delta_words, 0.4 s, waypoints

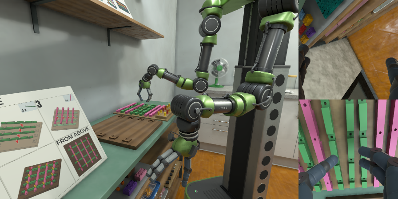R -35 247 1166, 1 100 0, 91 -1 -42, 35, tips 0 -26 145, 12 26 147, -12 26 147. L 65 349 433, -46 86 -24, 76 51 40, 126, tips 0 75 145, 12 -74 147, -12 -74 147. Base. Camera 336, 0 21 98, 100 0 0

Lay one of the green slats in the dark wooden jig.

R left 101 down 36 away 50 cw 1 open 1t500500500i500500500m500500500 L right 0 B500500500
